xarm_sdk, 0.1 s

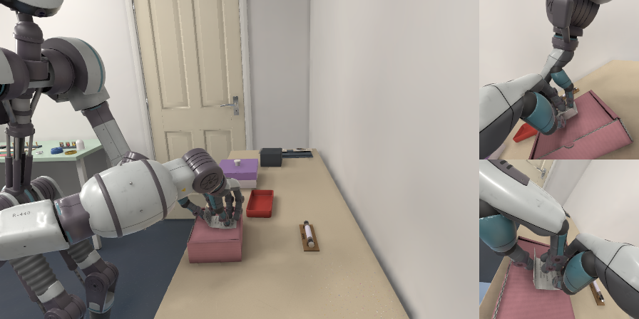R 676 -7 868, 4 16 -99, 21 96 17, 12, tips 21 42 153, 30 75 154, 6 75 154. L 610 -10 886, 46 13 -88, -85 -22 -47, 10, tips 22 -43 153, 34 -74 155, 9 -73 154. Base. Camera 931 -795 1295, -25 92 -29, 97 24 -6
right.set_servo_cartesian([676.5, -6.9, 868.3, 170.4, 0.1, 167.7])
right.set_gripper_position(88)
right.move_thumb(21.2, 42.3, 152.9)
right.move_index(29.8, 74.9, 154.5)
right.move_middle(6.0, 75.1, 154.4)
left.set_servo_cartesian([609.9, -10.3, 885.6, -151.8, 0.4, -75.5])
left.set_gripper_position(75)
left.move_thumb(21.8, -42.6, 153.1)
left.move_index(34.3, -73.9, 155.0)
left.move_middle(8.8, -73.1, 154.2)
base.move(0.0, 0.0, 0.0)

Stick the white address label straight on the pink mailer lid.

right.set_servo_cartesian([676.4, -7.1, 862.4, 170.3, 0.0, 167.7])
right.set_gripper_position(121)
right.move_thumb(21.4, 37.4, 153.9)
right.move_index(29.8, 74.2, 154.6)
right.move_middle(6.0, 75.2, 154.4)
left.set_servo_cartesian([602.5, -11.9, 886.9, -156.9, 0.5, -75.5])
left.set_gripper_position(152)
left.move_thumb(20.7, -33.6, 152.1)
left.move_index(33.3, -78.9, 154.0)
left.move_middle(8.8, -79.1, 154.2)
